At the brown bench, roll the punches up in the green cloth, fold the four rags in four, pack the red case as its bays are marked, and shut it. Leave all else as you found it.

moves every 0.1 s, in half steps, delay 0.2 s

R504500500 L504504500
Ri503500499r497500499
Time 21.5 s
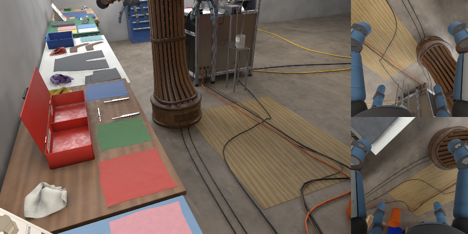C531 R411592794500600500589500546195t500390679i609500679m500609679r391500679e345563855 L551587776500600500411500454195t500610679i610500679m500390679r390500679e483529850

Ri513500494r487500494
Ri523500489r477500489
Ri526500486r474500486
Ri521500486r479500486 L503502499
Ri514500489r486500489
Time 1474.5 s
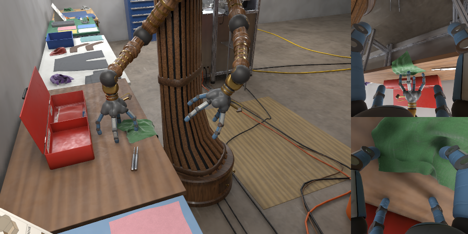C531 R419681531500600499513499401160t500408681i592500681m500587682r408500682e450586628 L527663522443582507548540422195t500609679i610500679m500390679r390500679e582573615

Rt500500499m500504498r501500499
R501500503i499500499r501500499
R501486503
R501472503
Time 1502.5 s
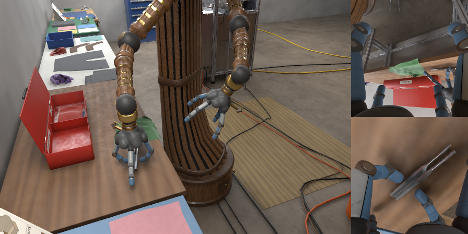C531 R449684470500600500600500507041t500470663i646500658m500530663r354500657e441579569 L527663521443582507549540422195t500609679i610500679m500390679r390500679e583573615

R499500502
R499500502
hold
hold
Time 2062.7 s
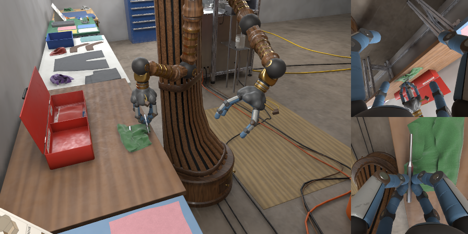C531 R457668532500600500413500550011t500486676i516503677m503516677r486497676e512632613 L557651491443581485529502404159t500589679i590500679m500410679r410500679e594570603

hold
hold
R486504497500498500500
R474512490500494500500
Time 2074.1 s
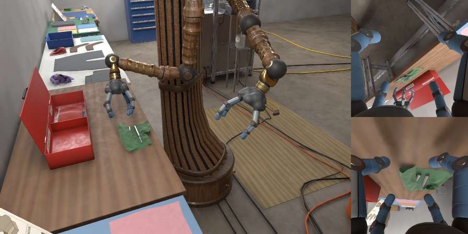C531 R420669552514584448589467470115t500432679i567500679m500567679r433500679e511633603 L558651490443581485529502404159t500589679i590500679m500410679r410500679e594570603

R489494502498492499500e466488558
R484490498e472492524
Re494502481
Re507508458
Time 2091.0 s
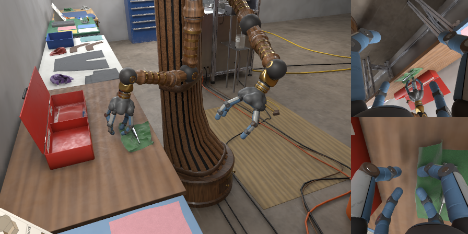C531 R421676524471595489587522457054t500463679i536499679m500536678r463500679e513634603 L558651490443581485529502404159t500589679i590500679m500410679r410500679e594571603

R508500507
R508500507
R509500505
R509500505i503502501
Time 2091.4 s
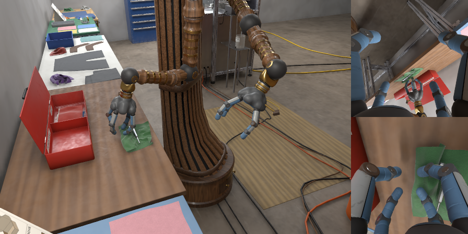C531 R423676525471595489587522457055t500463679i536500679m500537679r463500679e514634605 L558651490443581485529502404159t500589679i590500679m500410679r410500679e594571603

Ri504502501
hold
Rm501502501
hold
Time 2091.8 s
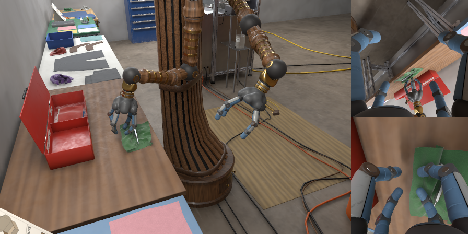C531 R424676526471595489587522457055t500463679i536500679m500537679r463500679e514633607 L558651490443581485529502404159t500589679i590500679m500410679r410500679e594571603

R501500503
R501494503
R499486502
R497480501
R499482502t500501500i499499500m500498499
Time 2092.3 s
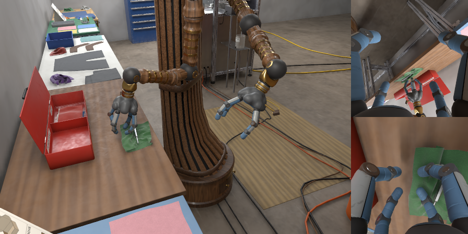C531 R425676526471595489587522457055t500463679i538501679m500538679r463500679e514633608 L558651490443581485529502404159t500589679i590500679m500410679r410500679e594571603

R506490507503500493500i497499500m499498499r501500500
R511498511505500487500t500502500i496499499m499497499
R511502511506500483500t500503499i495499498m499495498r504500499
R514502509506500483500t500501500i497500500m500498500r502500500
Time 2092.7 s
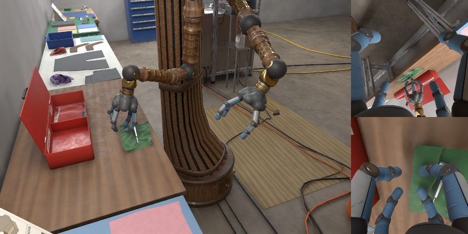C531 R425673526473596490588520457054t500463679i539501679m501537679r463500679e514634606 L558651490443581485529502404159t500589679i590500679m500410679r410500679e594571603

R514502509506500483500t500502499i496500499m500497499r503500499
R513500511506500483500t500501501i500500501m500500501r501500501
R513500511506500483500t500502499i498500499m500498499r502500499
R513502511506500485500t500505498i493500497m500493497r507500497
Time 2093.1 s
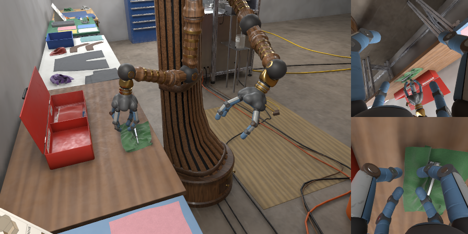C531 R429673528485599494590512458049t500465679i534500679m500534678r466500678e513634599 L558651490443581485529502404159t500589679i590500679m500410679r410500679e594571603

R508500507504500491500t500499500i500500501m500500501r499500500
Rt500498501i502500501
Rr496500502
hold
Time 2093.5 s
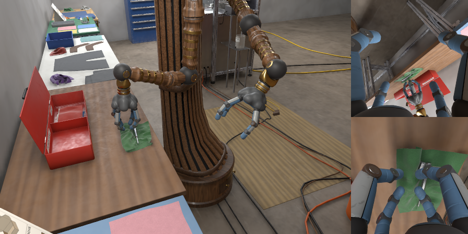C531 R432674529495600498591504458042t500469677i530500677m500530677r470500677e512634594 L558651490443581485529502404159t500589679i590500679m500410679r410500679e594571603

R499500504m500501500
R502504505501500498500
R504508506
R504510506501500498500
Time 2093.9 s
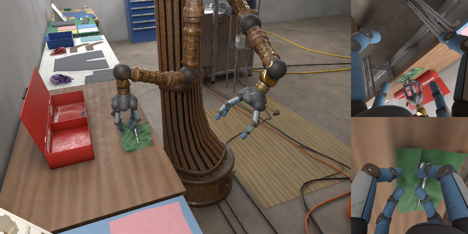C531 R432674530495600498591504458048t500466679i534500679m500534679r466500679e512634594 L558651490443581485529502404159t500589679i590500679m500410679r410500679e594571603

R505510504
R503510503499500497500
R501508503
R499506504501500498500
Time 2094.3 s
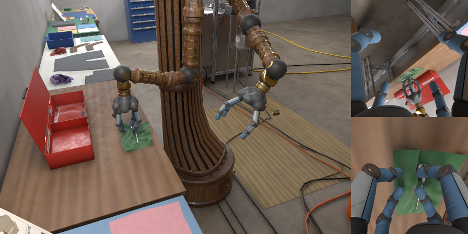C531 R433676530496600499591503458048t500466679i534500679m500534679r466500679e513634595 L558651490443581485529502404159t500589679i590500679m500410679r410500679e594571603

R499506504501500496500
hold
R499500502500500500500
hold
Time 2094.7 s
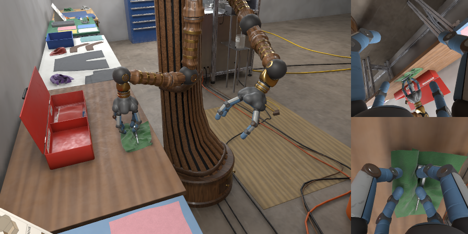C531 R433678530499600499591501458048t500466679i533500678m500534679r466500679e512634594 L558651490443581485529502404159t500589679i590500679m500410679r410500679e594571603

Rm500498499r501500500
Rt500506498i492500497m500490496r509500497
Rt500512495i484500493m500482492r517500492
Rt500515493i479500490m500479490r521500490
R501498503t500511494i484500492m500484492r516500492
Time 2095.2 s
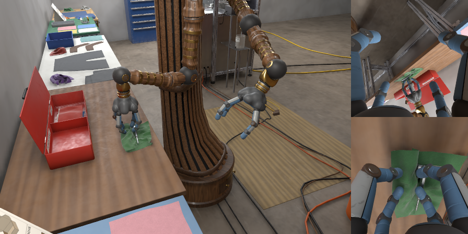C531 R433678530498600499591501458044t500468678i532500678m500531678r468500678e512634594 L558651490443581485529502404159t500589679i590500679m500410679r410500679e594571603

Rt500506497i491500496m500491496r509500496
Rt500488507i515500509m500515509r485500509
Rt500492506i509500507m499508506r492501506
Rt500491506i512500508m500512508r488500508
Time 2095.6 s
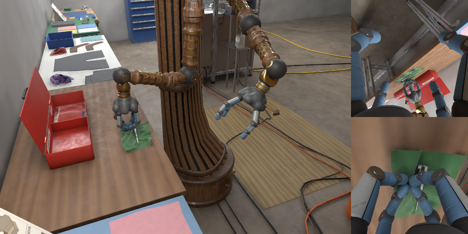C531 R433678530498600499591501458010t500483671i513500669m501512669r487499669e513634594 L558651490443581485529502404159t500589679i590500679m500410679r410500679e594571603

R501500503t500498501i503500502m500503502r497500502
Rt500505498i493500497m500493497r507500497
Rt500501500i502500501m500503501r498500501
Rt500501500i500501500m500499500r501500500
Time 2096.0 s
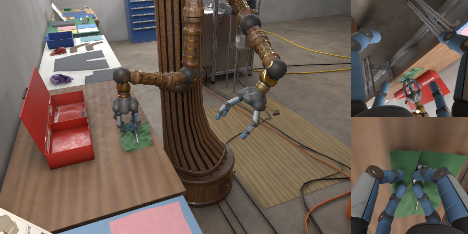C531 R433678530498600499591501458032t500472678i525500678m500524678r475500678e513634595 L558651490443581485529502404159t500589679i590500679m500410679r410500679e594571603

R500498504t500504498i494500497m500494497r506500497
Rt500499501i503500501m500502501r498500501
Rt500503499i496500498m500496498r504500498
Rt500508497i489500495m500490495r511500495
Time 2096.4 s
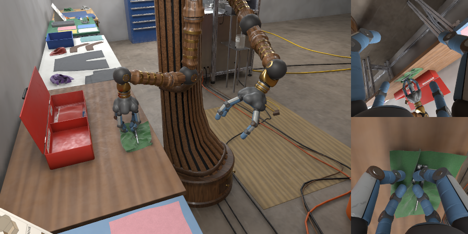C531 R433678530498600499591501458026t500475677i522500676m500521676r479500676e513634595 L558651490443581485529502404159t500589679i590500679m500410679r410500679e594571603

Rt500499501i503500502m500504502r497500502
Rt500498501i503500502m500502502r498500502
Rt500503499i497500499m500496499r503500499
Rt500511495i486500492m500485492r514500492
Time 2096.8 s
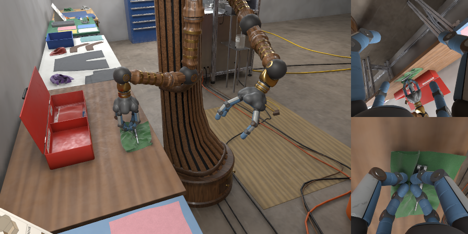C531 R433678531498600499591501458015t500481676i516500674m500515674r485500674e513634595 L558651490443581485529502404159t500589679i590500679m500410679r410500679e594571603

Rt500512494i484500491m500484491r516500491
R501500503t500508496i488500493m500488493r512501493
Rr511502494
R501498503
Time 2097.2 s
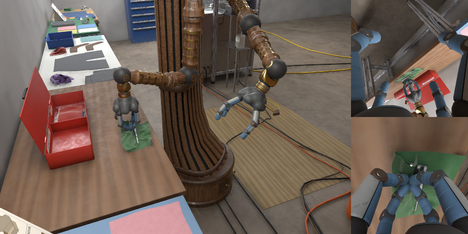C531 R433678531498600499591501458006t500486674i512500672m501511672r488498672e513634595 L558651490443581485529502404159t500589679i590500679m500410679r410500679e594571603

Rt500506497i489500494m498489494
R500498504
R500500504r511503494
R501500503
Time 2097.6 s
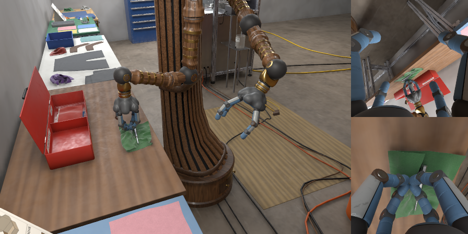C531 R434678530498600499591501458005t500486674i512500672m502511673r489497673e513634595 L558651490443581485529502404159t500589679i590500679m500410679r410500679e594571603

hold
Rt500506497i488500494m498488493
R500498504
Rr511503493
Rt500507496i488500493r512503493
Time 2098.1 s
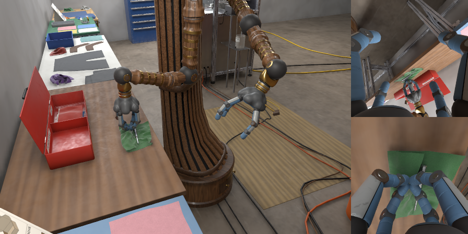C531 R434678531498600499591501458005t500486674i512500673m502511673r489497673e513634596 L558651490443581485529502404159t500589679i590500679m500410679r410500679e594571603

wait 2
Ri487500493m499487493
R499498502
Rt500508496
Rm499487492
Rr513503492
Ri486500492
Rt500508495m499486492
hold
Rr514503492
R499496502t500509495
R501490503m499486491
R502486505
R502484505499500502500
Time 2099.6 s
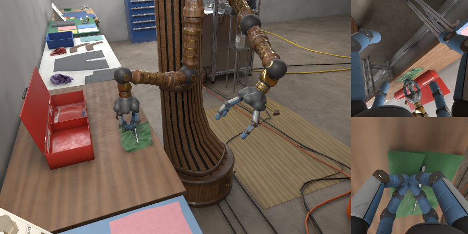C531 R434678531498600499591501458004t500486675i512500674m501510674r490497674e513634596 L558651490443581485529502404159t500589679i590500679m500410679r410500679e594571603

R503486503499500504500
hold
hold
R499498502
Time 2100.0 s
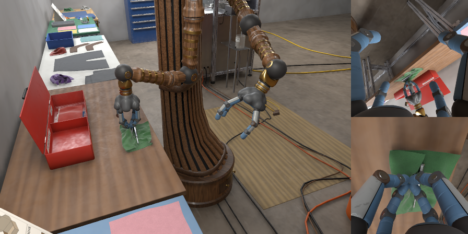C531 R435675531497600499591503458004t500487675i512500674m501510674r490497674e513634597 L558651490443581485529502404159t500589679i590500679m500410679r410500679e594571603

R501494503499500502500
R505486504498500506500
R507484505496500505500
R507484505496500505500
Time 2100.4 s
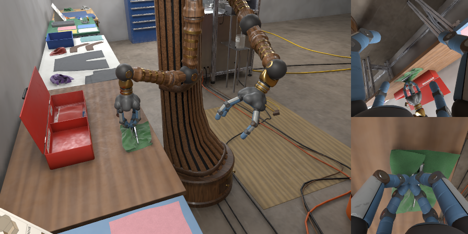C531 R435674531496600499591503458004t500487675i512500674m501510674r490497674e513634598 L558651490443581485529502404159t500589679i590500679m500410679r410500679e594571603

R507490505498500506500
R509496505498500506500
R511498506499500504500
R511496506499500504500
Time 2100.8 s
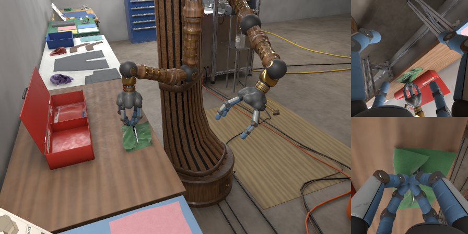C531 R437671531491600497591507458004t500487675i512500674m501510674r490497674e513634603 L558651490443581485529502404159t500589679i590500679m500410679r410500679e594571603

R510496508499500504500
R510496508497500503500
R511500506497500503500
R509502505
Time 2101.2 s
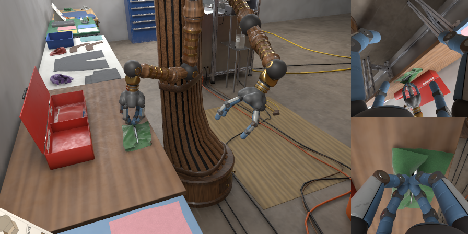C531 R439671532488599496590509458004t500487675i512500674m501510674r490497674e514633609 L558651490443581485529502404159t500589679i590500679m500410679r410500679e594571603

R509504505499500502500
R508504507499500502500
R508504507499500504500
R509504505
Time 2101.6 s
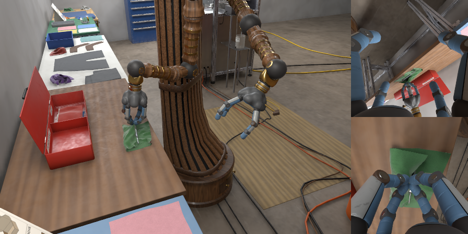C531 R441672533486599495590511458004t500487675i512500674m501510675r490497674e514632614 L558651490443581485529502404159t500589679i590500679m500410679r410500679e594571603

hold
hold
hold
R504502506497500501500
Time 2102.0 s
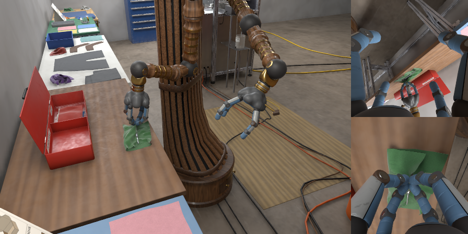C531 R443673534484599494590512458004t500487675i512500674m501510675r490497674e514632618 L558651490443581485529502404159t500589679i590500679m500410679r410500679e594571603

R510506508497500503500
R512506509498500506500
R510506508
R508508507499498504500
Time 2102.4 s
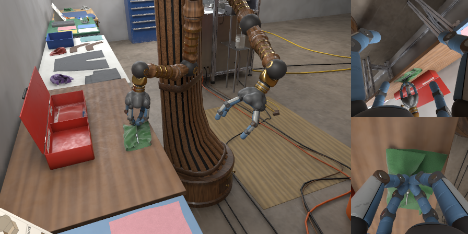C531 R444674534483598493590513457004t500487675i512500674m501510675r490497674e515631620 L558651490443581485529502404159t500589679i590500679m500410679r410500679e594571603

R506510507e508496512
R505510504499500504500e513498505
R505510504e513500505
R506508507497500501500e508498507
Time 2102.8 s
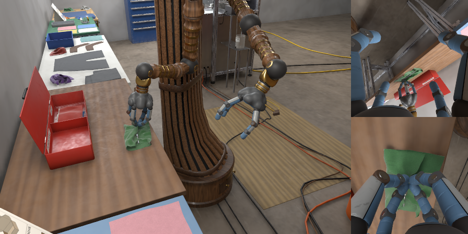C531 R445675535480598493589515458004t500487675i512500674m501510675r490497674e516630625 L558651490443581485529502404159t500589679i590500679m500410679r410500679e594570603

R504508506497500501500
R502508505499500502500
R501506503
R499504502
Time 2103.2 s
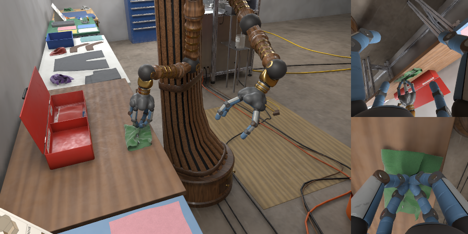C531 R447678535478597492589516457004t500487675i512500674m501510675r490497674e518629627 L558651490443581485529502404159t500589679i590500679m500410679r410500679e594570603

R499506502
hold
hold
hold
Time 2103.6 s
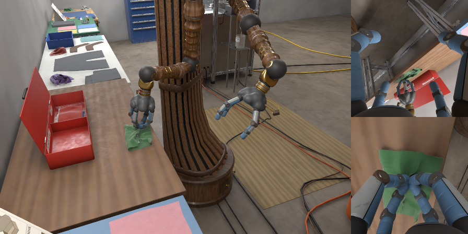C531 R447679535477597492589517457004t500487675i512500674m501510675r490497674e518629628 L558651490443581485529502404159t500589679i590500679m500410679r410500679e594570603

R500496504t500508496i487500493m499487493r512503493
Rt500502499i496500498m499497498r503503498
R499496502t500494502i506500503m499507503r492503503
Rt500492503i510500504m499511504r489503504
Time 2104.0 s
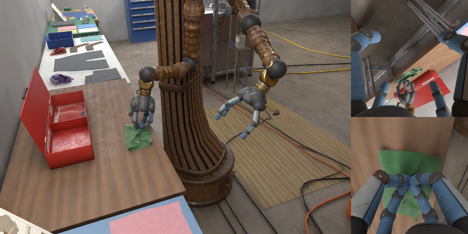C531 R447679535477597492589517457005t500486676i512500675m501511675r490497674e518629628 L558651490443581485529502404159t500589679i590500679m500410679r410500679e594570603

Rt500492503i510500504m500511504r489503505
Rt500496501i506500502m500506502r494501502
Rt500498501
hold
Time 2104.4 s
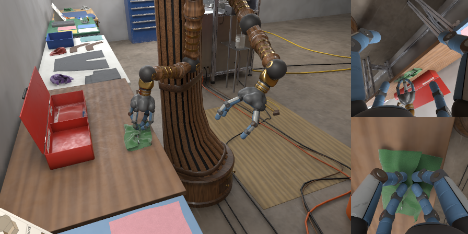C531 R447679535477597492589517457022t500479678i521500678m500521679r479500679e518629628 L558651490443581485529502404159t500589679i590500679m500410679r410500679e594570603

Rt500499501
R499498502t500496501i502500500m500503500r497500500
R499494502t500495501
R500488504t500494501i504500500m500504500r496500501
R500486504t500497500i504500500m500503500r497500501
R501486503t500498499i504500500m500503500r497500500
